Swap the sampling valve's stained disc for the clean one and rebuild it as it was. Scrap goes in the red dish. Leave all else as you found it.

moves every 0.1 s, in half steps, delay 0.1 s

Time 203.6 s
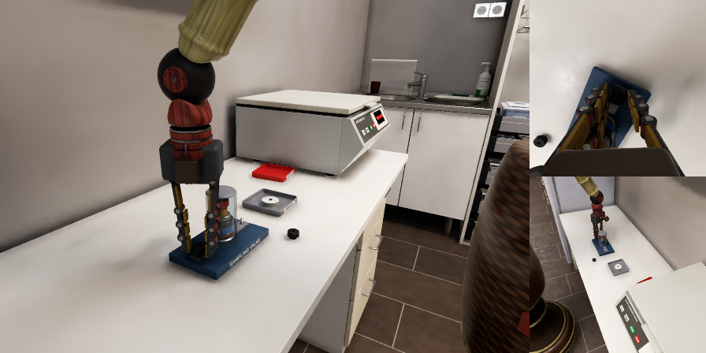C519 R473576378501600502401501516030e535423361

R504496500500624504500
R502496500502624502500
R502496498502622502500
R502496498502622504500
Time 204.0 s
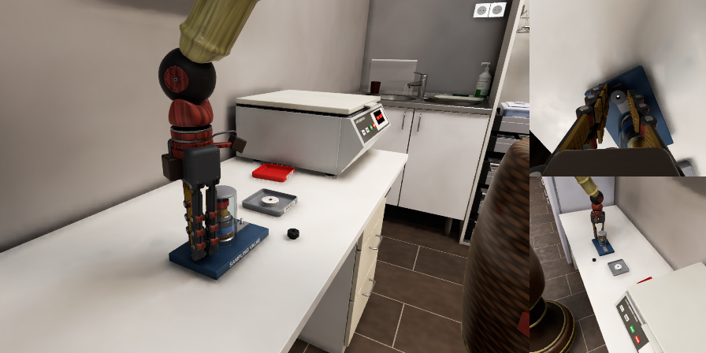C519 R473576378501600502451499587030e535423361

R502496500502624504500
R502496500500624504500
R502496500500624504500
R502496500502624504500
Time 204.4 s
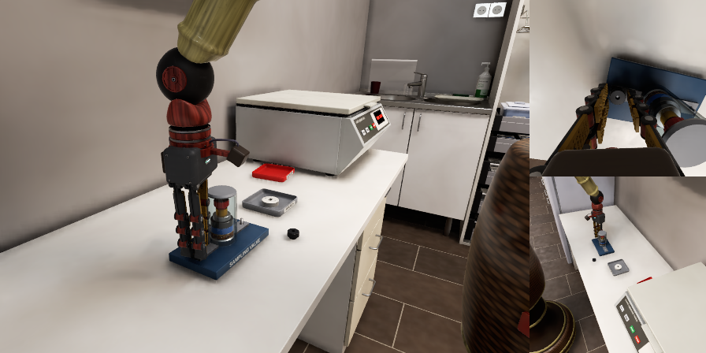C519 R473576378502600502536497593030e535423361

R502496498502624504500
R504498498502624504500
R504496500502624504500
R504496500502624504500
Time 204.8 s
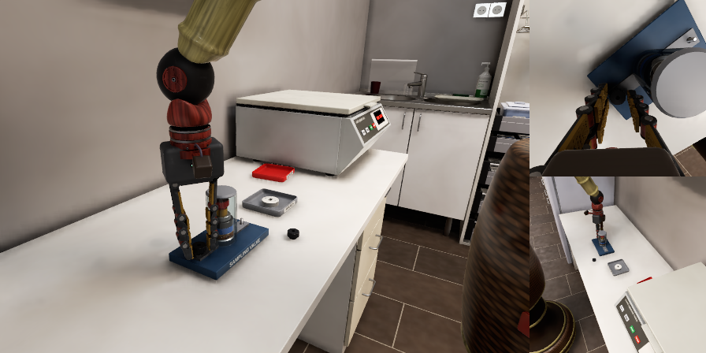C519 R473576378501600502595498530030e535423361

R502496498500624504500
R502496498500624504500
R502496500502622504500
R502496500502622504488
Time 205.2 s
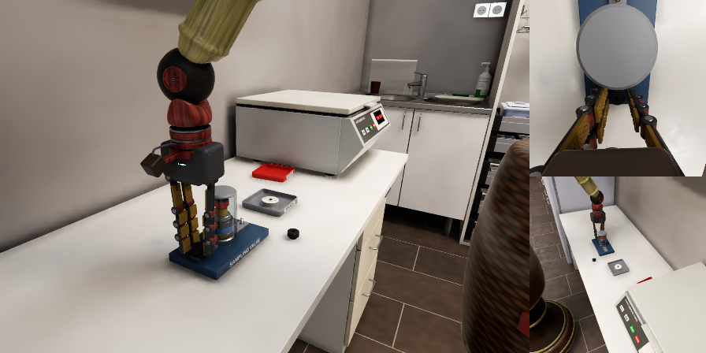C519 R473576378502600502583500444030e536424361

R502496498502624504500
R502496500502616504500
R502496500500574502500
R502496500500530502500
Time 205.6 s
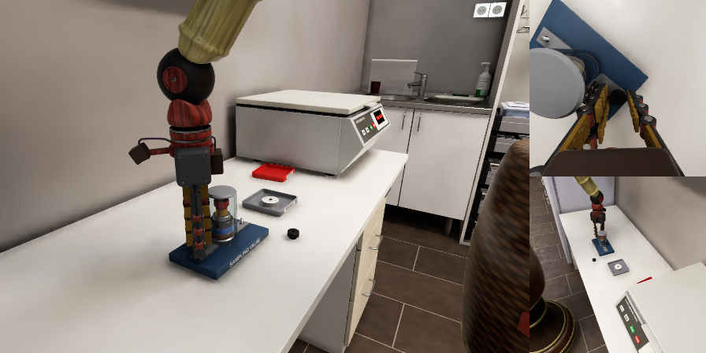C519 R473576378502600502511502401027e536424361

hold
hold
hold
hold
R500494500500450498500
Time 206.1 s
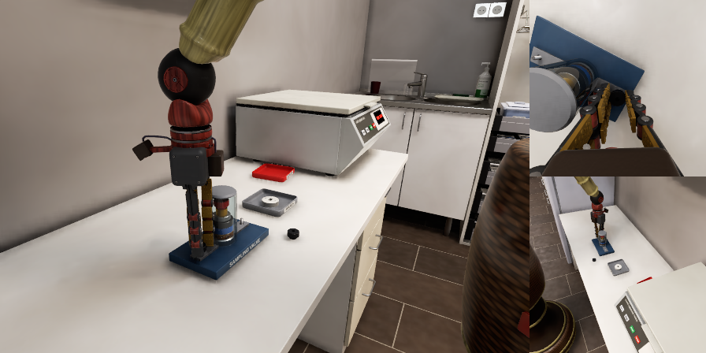C519 R473576378501600502497502400023e536424361

R500494500500400498500
R502494498500376498500
R502494498498376498500
R502494498498376496500
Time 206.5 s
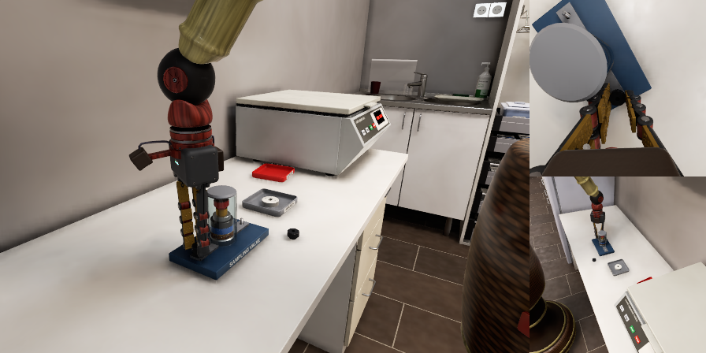C519 R473576378501600503561501421023e536424361

R502494498498378496500
R502494498498376496500
R502496498498376496500
R502496498498376496500
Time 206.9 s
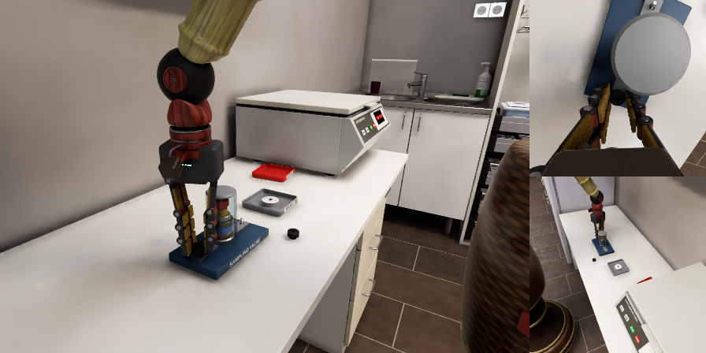C519 R473576378501600503600499498023e535423361

R504496498498376496500
R504496498498376496500
R504496498498376496500
R504496498500376496500
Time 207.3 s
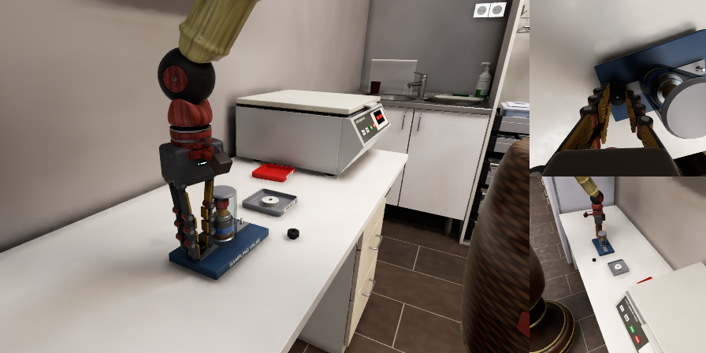C519 R472576378501600502564498577023e535423361

R504496498500376496500
R504496498500376496500
R504496498500378496500
R504496498498378496500
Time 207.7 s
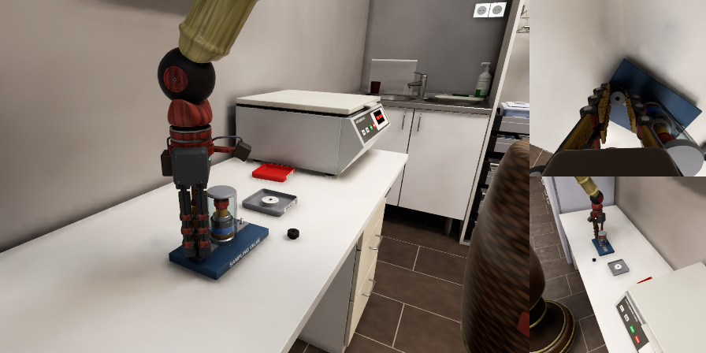C519 R472576378501600503481498598023e535423361

R504496498498376494500
R504496498500376494500
R504494500500376496500
R504494500498376496500
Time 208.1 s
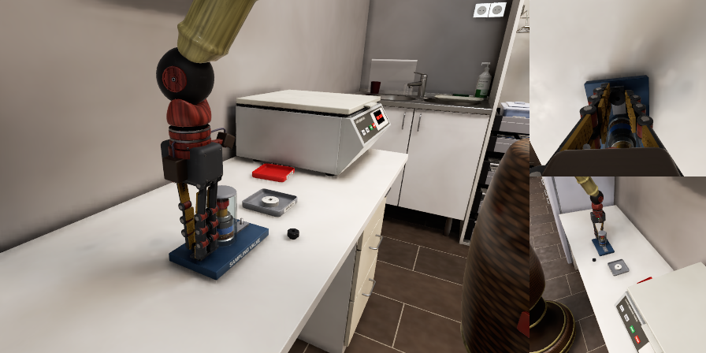C519 R472576378501600503412500547023e535423361

R504494500498376496500
R504494500500376496500
R504494500500376496510
R504494500500376496507
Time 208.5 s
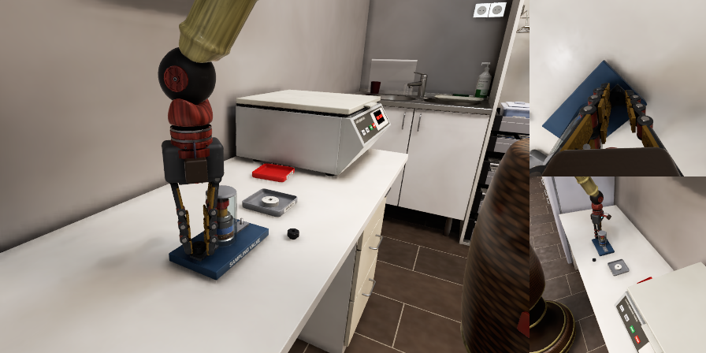C519 R472576378501600502408501460023e535423361

R504494500500384496500
R502494500500426496500
R502496498500470498500
hold
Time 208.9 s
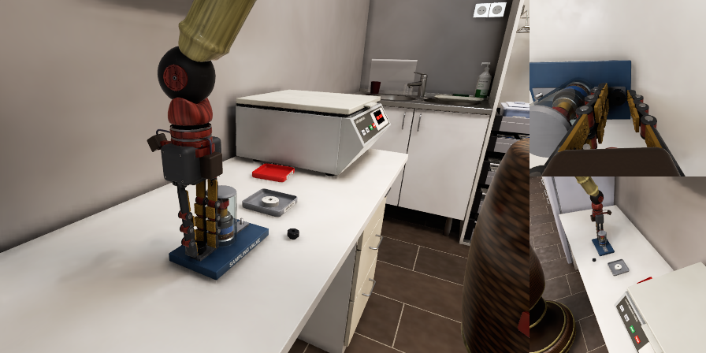C519 R473575378502600502452502412030e535422361

hold
R502496500
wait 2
R502496500500550502500
R502496500502600504500
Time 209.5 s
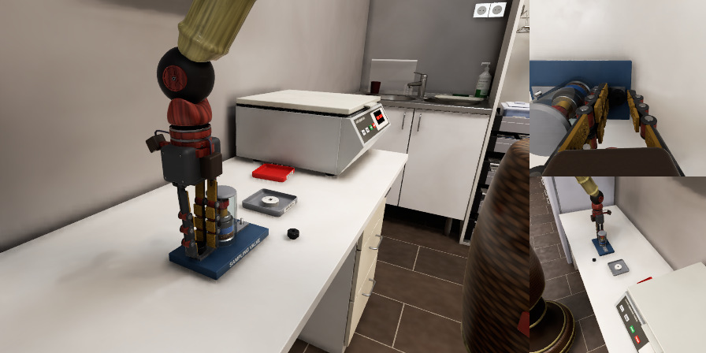C519 R473575378502600502450503413030e535423361

R502496500502622504500
R502496498502624504500
R502496500502624504500
R502496500502624504500
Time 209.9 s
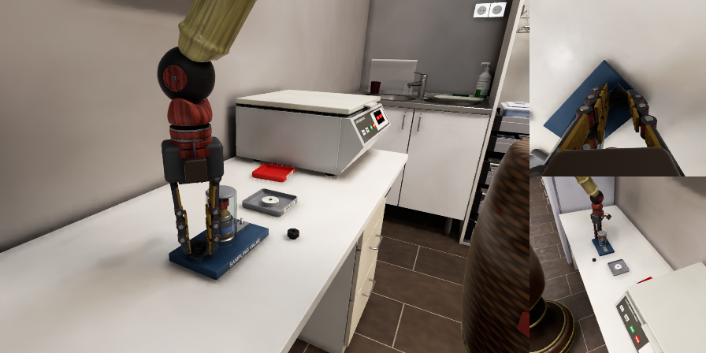C519 R473575378501600502402502482030e535423361

R502496500500624504500
R502496498500624504500
R502496500500624502500
R504496498502624502500
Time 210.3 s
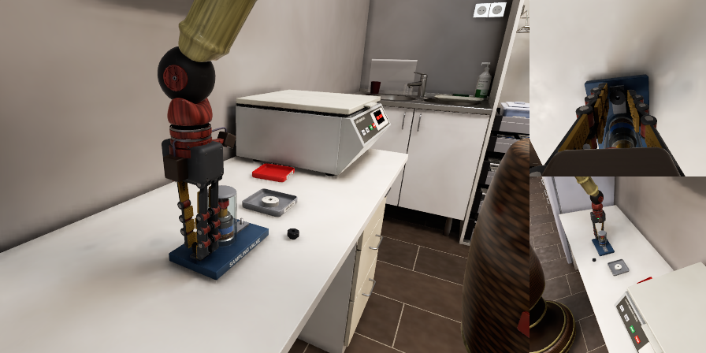C519 R472575378501600502425499566030e535423361

R502498500502624504500
R502496498502622504500
R502496500502624504500
R502496500502624504500
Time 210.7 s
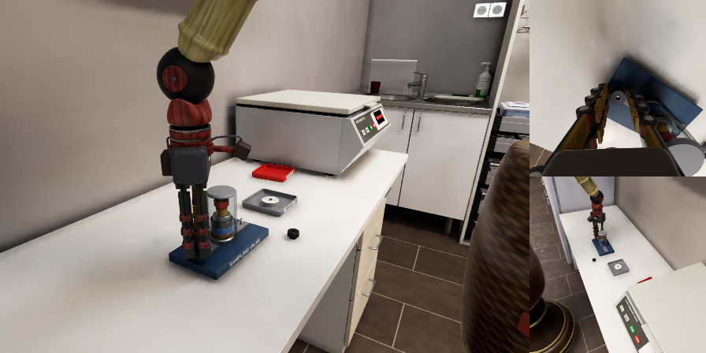C519 R473575378501600502504498600030e535423361

R502496500500624504500
R502496500500624504500
R504496500502624504500
R504498498502622504500
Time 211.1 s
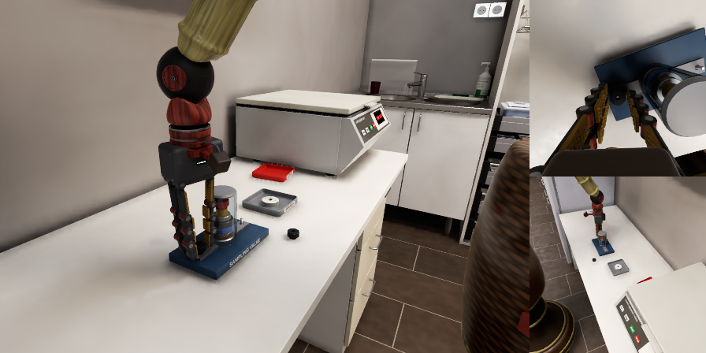C519 R472575378501600502581498559030e535423361

R502496498502622504500
R502496498500624504500
R502496500500624504500
R504496500502624504500
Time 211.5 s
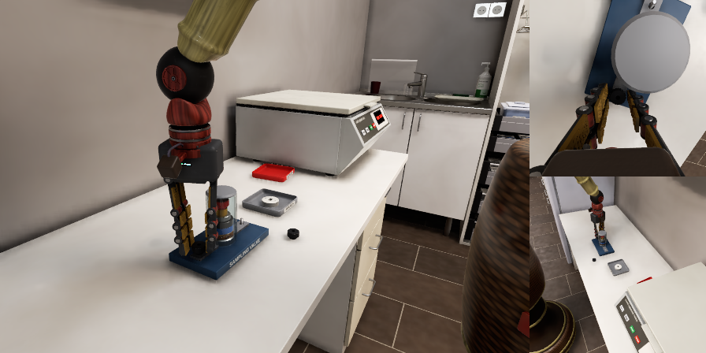C519 R472575378501600502597499475030e535423361

R502496500502624504500
R502496498502624504488
R502496498502624504500
R502496500500616504500
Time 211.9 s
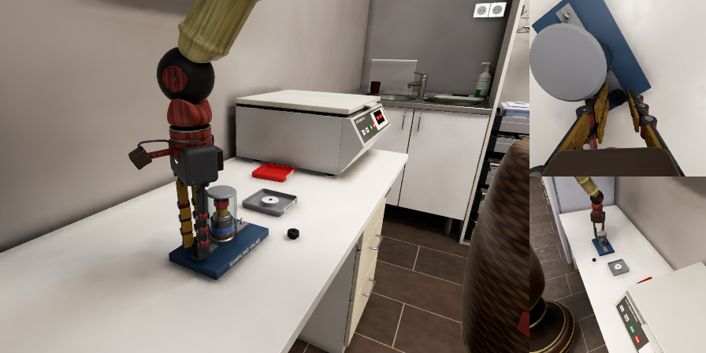C519 R473575378502600502541502409030e536424361

R502496500500574502500
hold
hold
R502494500500500502500
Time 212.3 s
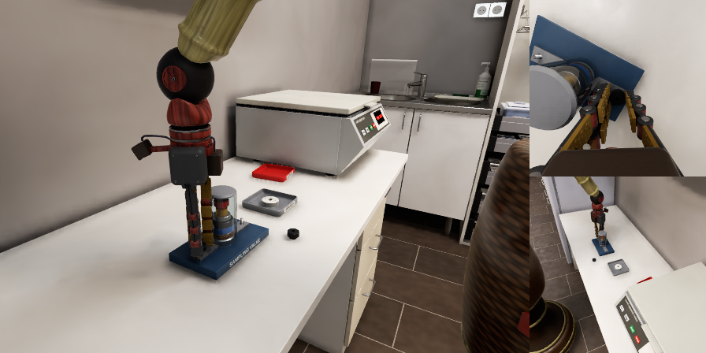C519 R473575378502600502498502400023e536424361

hold
hold
R502494500500450498500
R502494500500400498500
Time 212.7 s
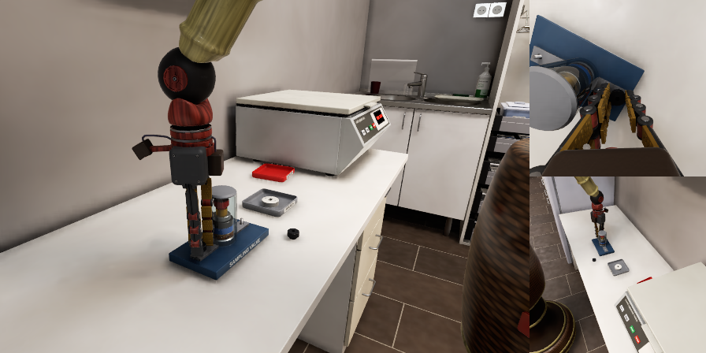C519 R473575378501600502501502400023e536423361

R502494498500378498500
R502494498498376498500
R500494498498376496500
R502494498498376496500
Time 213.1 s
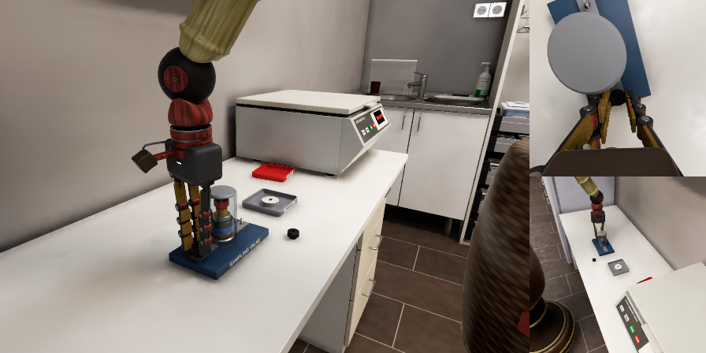C519 R473575378501600502577501436023e536423361

R502494498500376496500
R502494498498376496500
R502496496498376496500
R502496496498376496500
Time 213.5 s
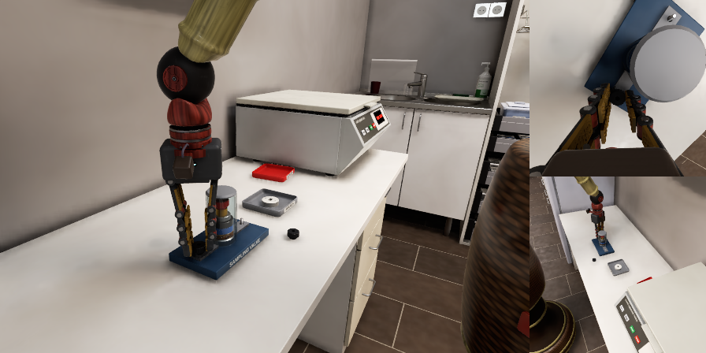C519 R473575378501600503598498520023e536423360

R502496496498376496500
R502494496498376496500
R504494498498376496500
R504492498500376496500
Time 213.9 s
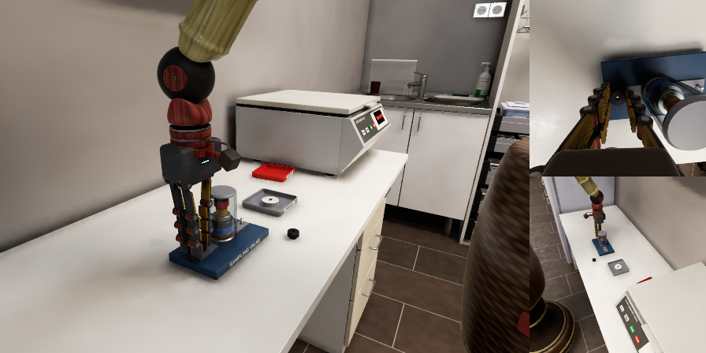C519 R472575378501600502545498589023e535423361

R504490498500376496500
R504490498498376496500
R504488498498376496500
R504488498500384496500
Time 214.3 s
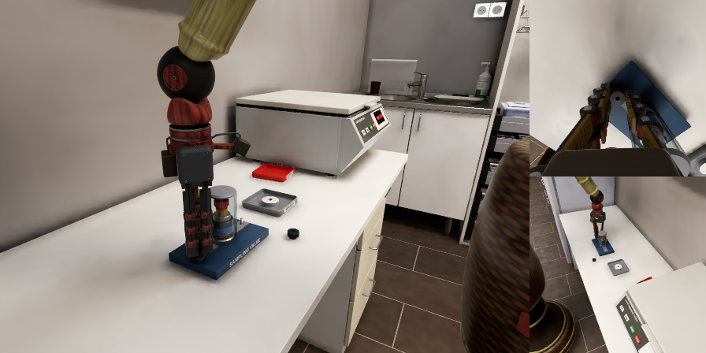C519 R472575378501600502459499591023e536422361

R504494498500426498500
R502498498500472498500
hold
R504498500500500500500
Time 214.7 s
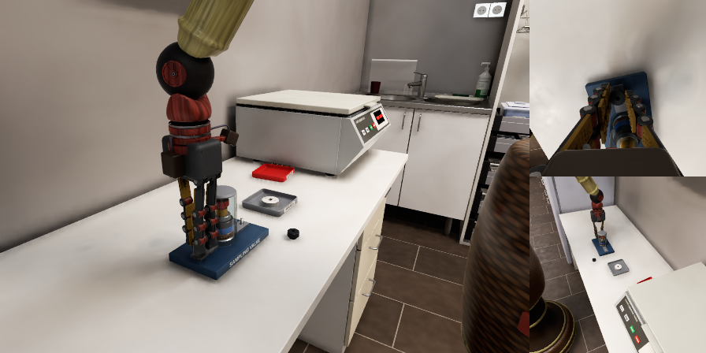C519 R472574378501600502424500565023e536422360

R504496500
R504494500
R504486500
R504478496500506500500
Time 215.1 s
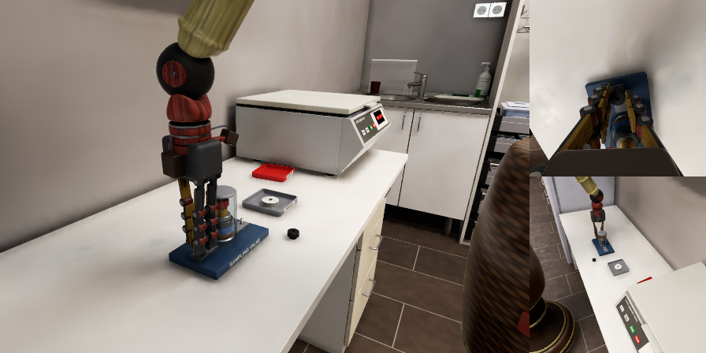C519 R472574378501600502424499565023e536422361

R511474485500538502500
R520476473500574502500
R533488456500592502500
R541496443498596502500
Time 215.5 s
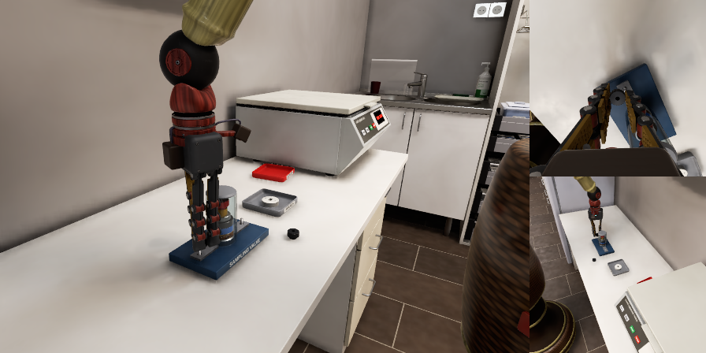C519 R475570374501600502451499587023e538418359

R546510435498596502500
R544518435498596502500
R542528441498596502500
R535534452498598502500
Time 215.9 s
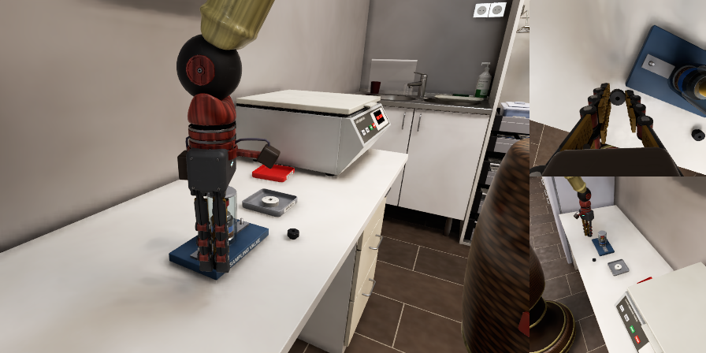C519 R484573361501600501518499598023e541415352

R524536466498598502500
R513534481498590502500
R507526492498556500500
R506518498498522500511
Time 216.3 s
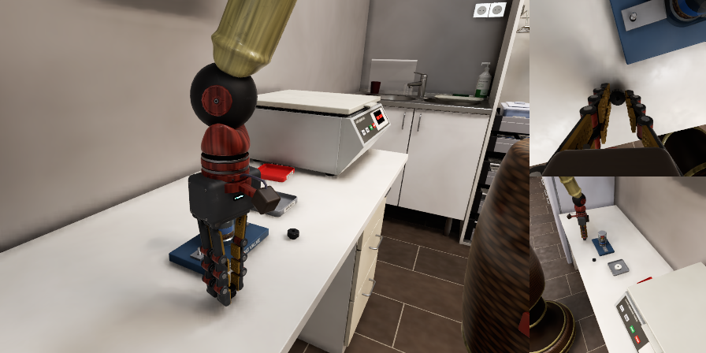C519 R488581355500600500574500567023e539419349

R502506500
R502500500
hold
hold
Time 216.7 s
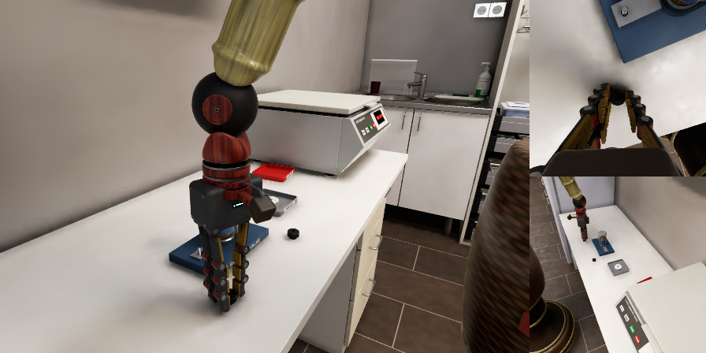C519 R488582355500600500577500564024e538421349

hold
hold
hold
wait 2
R502470500
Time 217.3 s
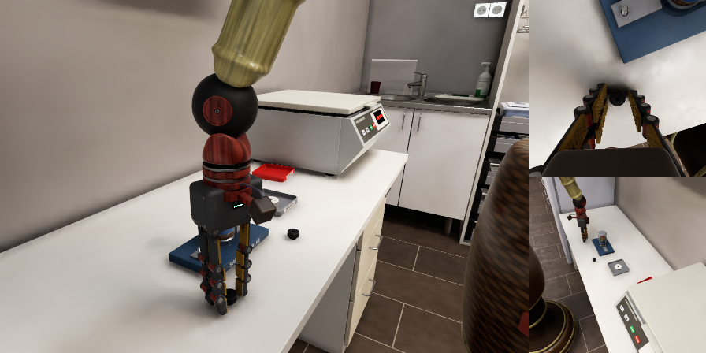C519 R488583355500600500577500564034e538421349

R502442500500504500540
R500420506500528502500
R503414516500552500500
R496406536500566500500
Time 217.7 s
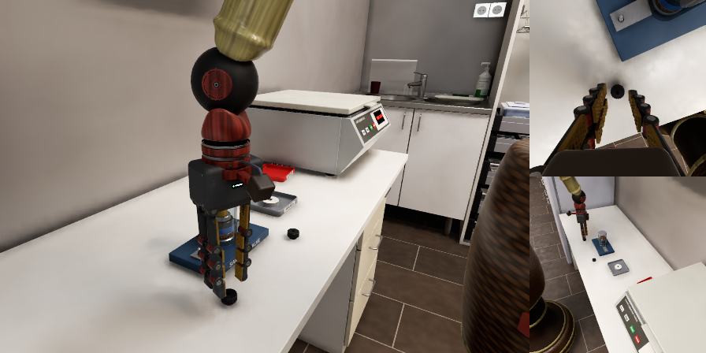C519 R488573356500600500581500558034e543414349

R490402557500568498500
R487410577500568498500
R486420591500568498500
R484436601502568500500
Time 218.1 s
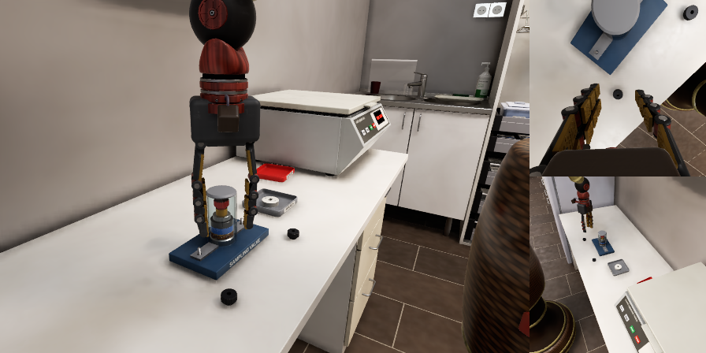C519 R486555367500600500599500514060e551403354

R483452605502566500500
R486484595500566500500
R487510577500562500500
R495524542502540500500
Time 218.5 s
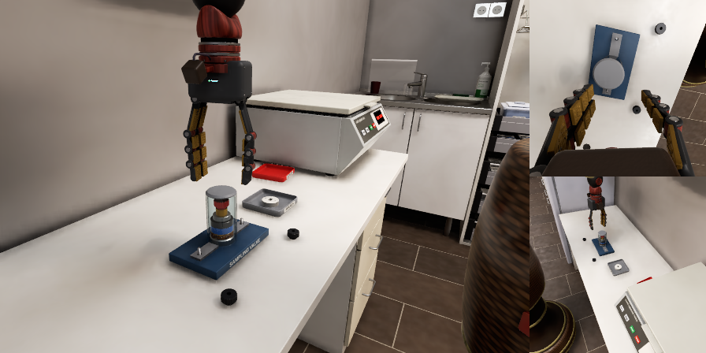C519 R482545387500600499594500466074e553402363

R499520514
R504510498502502500500
hold
hold
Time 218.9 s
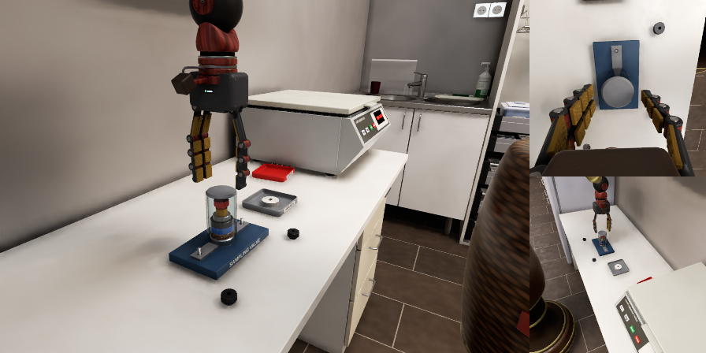C519 R481550393500600500586499449074e550405366

hold
R500506502
R500514500
R500528500500498502500
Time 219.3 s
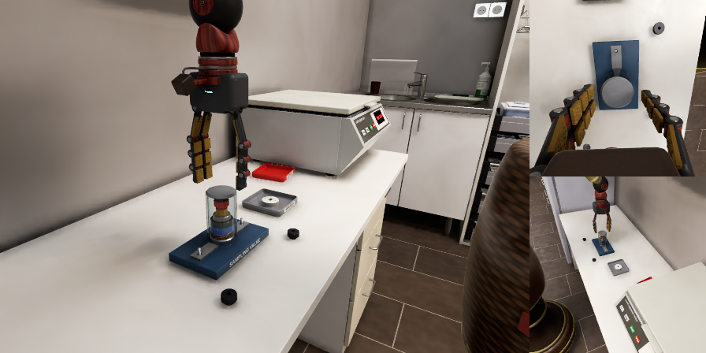C519 R481550393500600500586500449074e550406367

R500538498500498502476
R504540498
R504536498
R502518500
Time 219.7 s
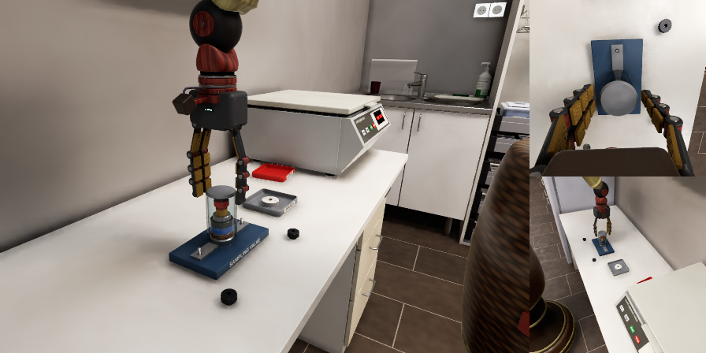C519 R481558393500600500587500450074e547410368

R504504500
hold
hold
hold
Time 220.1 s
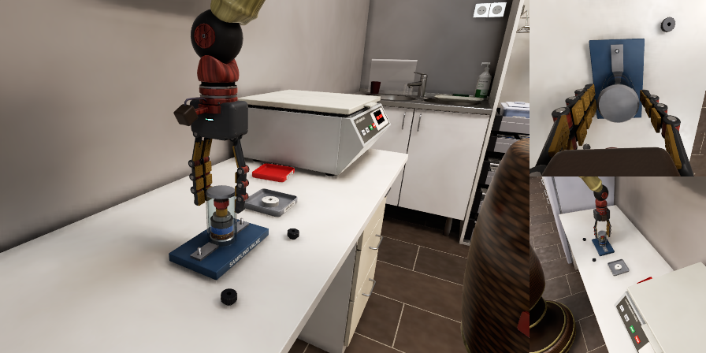C519 R481561393500600500587500450067e546412368

hold
hold
R502470498
R502442498500500500493
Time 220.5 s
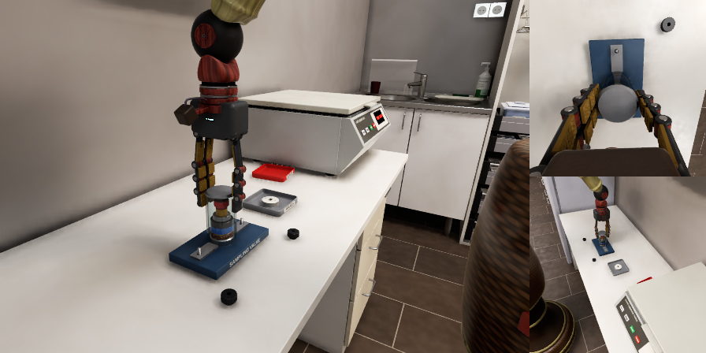C519 R481561393500600500587500450056e546412368

R500420500502500500504
R504418500
R504418500500500500500
R500422494
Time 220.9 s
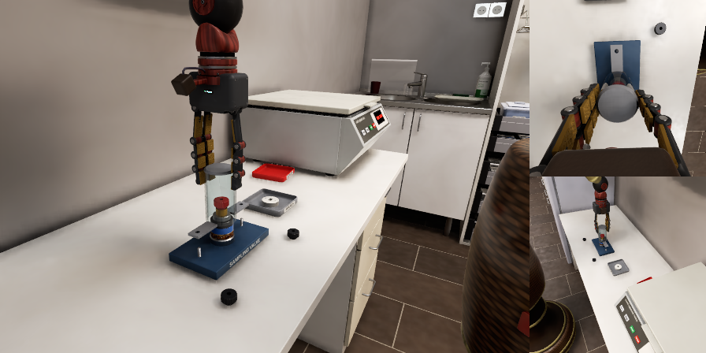C519 R481548393500600501587500450056e551404366

R484442461
R467466420
R453494389
R446512379
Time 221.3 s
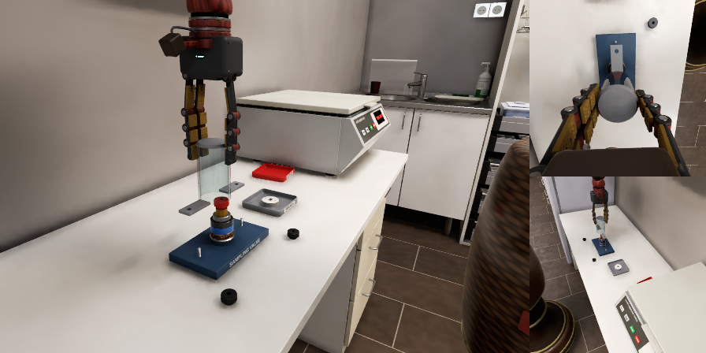C519 R478536385500600500587500450056e554399360

R450536381
R453552389
R462576404
R469592422
